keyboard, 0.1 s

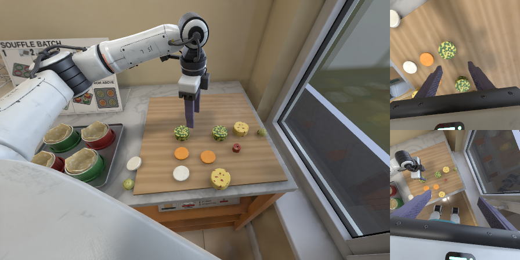R 163 -72 151, 14 94 31, 91 0 -42, 128. L -6 360 388, 0 100 0, 24 1 97, 71. Head 25 48. Camera 464, 0 74 67, 100 0 0

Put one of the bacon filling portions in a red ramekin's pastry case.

L> d24 w2 e1
